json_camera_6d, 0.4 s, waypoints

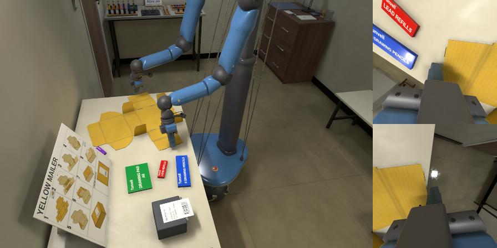R -330 -225 1641, -17 52 84, -49 -78 38, 0. L -70 105 1262, 14 91 38, -37 -31 88, 0. Base. Camera 929, 2 -76 -65
{"right": {"position": [-0.330, -0.225, 1.641], "rotation": [-0.855, 0.344, -0.389, -0.489, -0.783, 0.384], "gripper": 0.000}, "left": {"position": [-0.070, 0.105, 1.262], "rotation": [-0.917, 0.267, -0.296, -0.372, -0.309, 0.875], "gripper": 0.000}, "base": [0.000, 0.000, 0.000]}

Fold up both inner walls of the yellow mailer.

{"right": {"position": [-0.333, -0.213, 1.643], "rotation": [-0.855, 0.343, -0.389, -0.489, -0.783, 0.384], "gripper": 0.000}, "left": {"position": [-0.076, 0.113, 1.268], "rotation": [-0.917, 0.268, -0.295, -0.372, -0.309, 0.875], "gripper": 0.000}, "base": [0.000, 0.000, 0.000]}
